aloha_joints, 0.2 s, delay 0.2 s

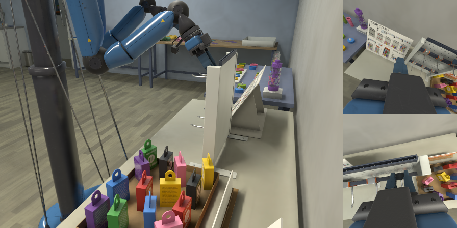R joints 0 0 126 -17 -94 24, 509 -282 1107, 50 -29 -81, -50 -87 0, 23. L joints -17 -9 141 0 -75 5, 490 88 1198, 80 -25 -54, -25 -97 7, 0. Torso joints 833. Base. Camera 258 -1136 1301, 12 92 -38, 99 -13 0
[-0.305, -0.151, 2.461, -0.007, -1.311, 0.090, 0.00, 0.004, -0.001, 2.195, -0.292, -1.636, 0.414, 0.25, 0.833, 0.000, 0.000, 0.000]

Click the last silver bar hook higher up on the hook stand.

[-0.304, -0.150, 2.459, -0.006, -1.311, 0.090, 0.00, 0.013, 0.023, 2.188, -0.287, -1.661, 0.401, 0.16, 0.833, 0.000, 0.000, 0.000]
